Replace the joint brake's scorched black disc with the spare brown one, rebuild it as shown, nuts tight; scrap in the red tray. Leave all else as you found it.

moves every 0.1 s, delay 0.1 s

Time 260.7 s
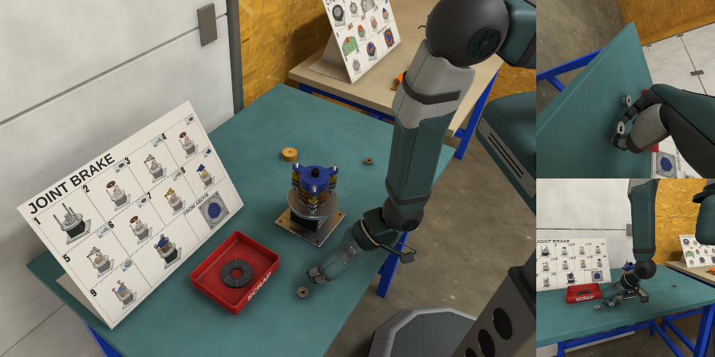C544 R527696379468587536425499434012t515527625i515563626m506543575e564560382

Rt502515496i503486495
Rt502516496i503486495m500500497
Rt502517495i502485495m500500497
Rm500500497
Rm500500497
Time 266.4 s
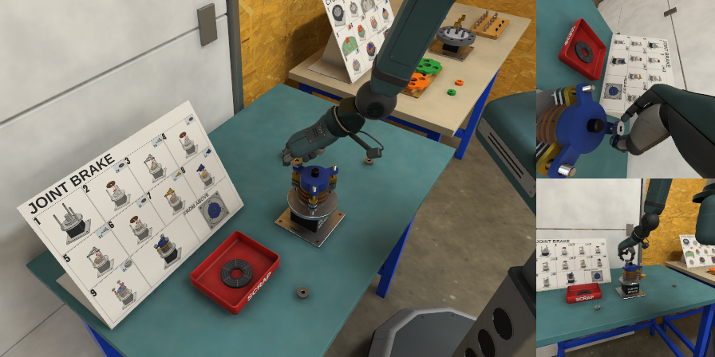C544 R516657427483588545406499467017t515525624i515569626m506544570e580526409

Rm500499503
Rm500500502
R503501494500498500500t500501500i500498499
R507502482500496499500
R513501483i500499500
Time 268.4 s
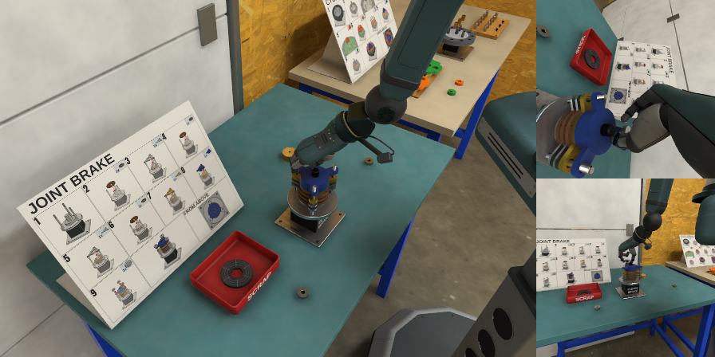C544 R521657425484588545406500466014t517528624i516570625m506543574e581525409

R487500533500506500500i499498500
R478501525i498489499
R478501509500500500500i499489499
R478499492500497500500i500497500
R487499477500495500500i500501500
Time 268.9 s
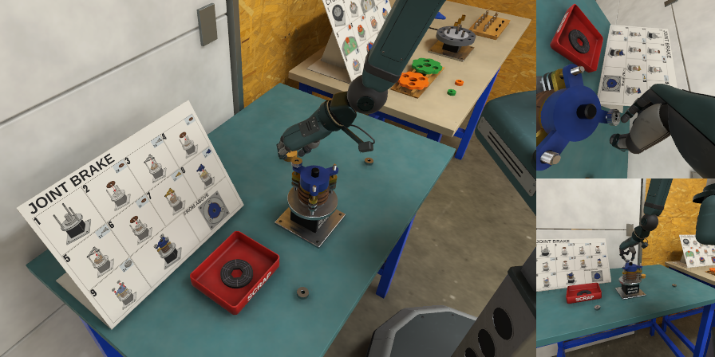C544 R512657432486588545405500469014t516526625i515566625m506543574e579528412

R501500466500493500500
R515500468500494500500i500501500
R525500478t510507500
R526502494500501500500t512507500
R523503509499503501500t510505500
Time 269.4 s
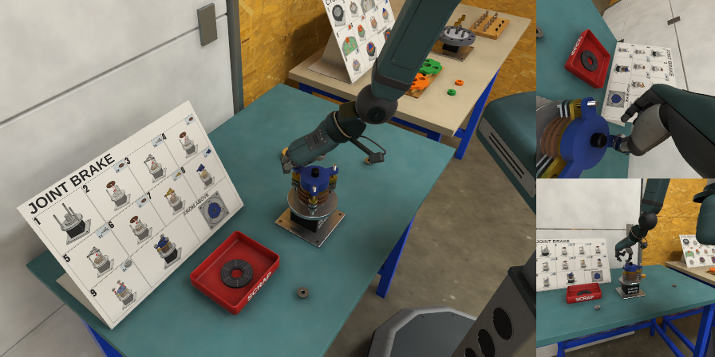C544 R518657421483588545407501463015t513526624i515568625m506544574e580525407

R513501523500506501500t503500500
R500500533500507500500t500499500
R487500533500506499500
R479501525t499499500i499489499
R478500509500500500500i500489498
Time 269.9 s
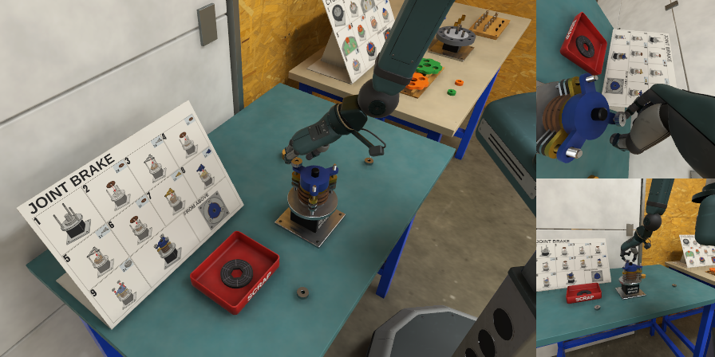C544 R516658433486588546404500471015t516526624i515570626m506543574e581527412

R478499492500497500500i500497499
R486499477500495500500i499500500
R501500466500493501500i500502501
R516500468500494501500
R525500478t510507500
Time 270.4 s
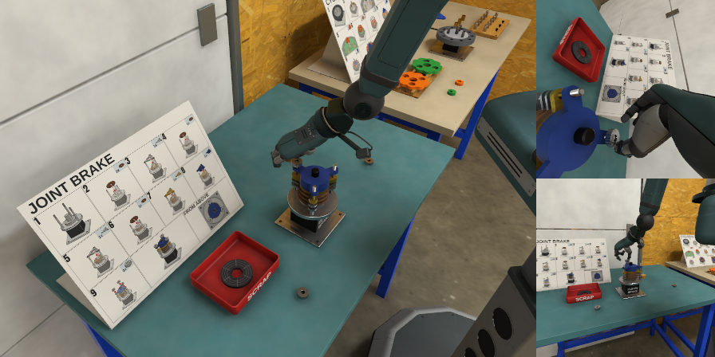C544 R513657423482588545407500463020t504521624i515568626m506543574e579527407

R525502494499501500500t512507501
R523502509499503500500t510504500
R514500523500505500500t503500500
R500500534500507500500
R486501533500506499500t498498500
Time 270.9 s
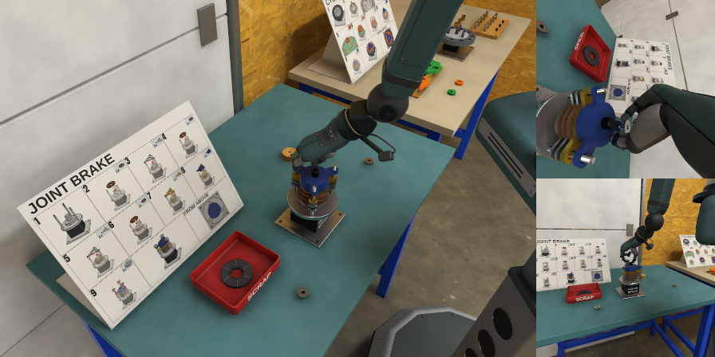C544 R521657427484588545405500468019t517527624i517578627m506543574e581525410

R478502525i498489498
R482500512i499489498
Ri500497499
R498499499i500501500
hold
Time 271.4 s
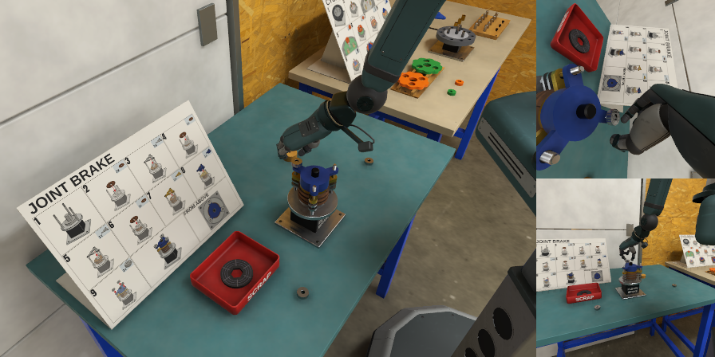C544 R514657433486588546404501471015t515526624i515567625m506543574e580528413

hold
R492500493500498501500
R486500484500496500500
R494500472500494500500
R508500465500493500500
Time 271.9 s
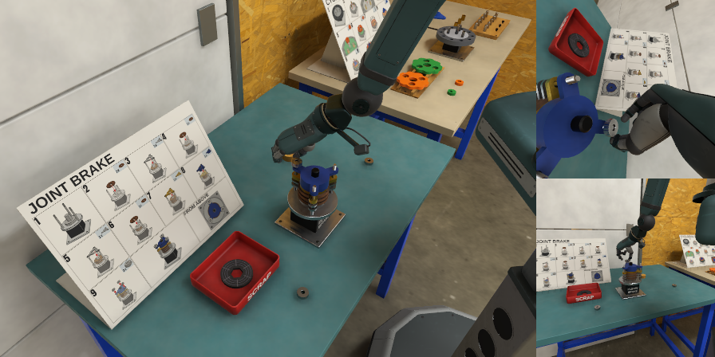C544 R510657428484588545406500466020t509521624i515568625m506543574e579528410

R520499472t507506500
R527500486t512511500
R525503502499503500500t512508500
R519502516499505500500t504502500
R507500528500506500500t501499500
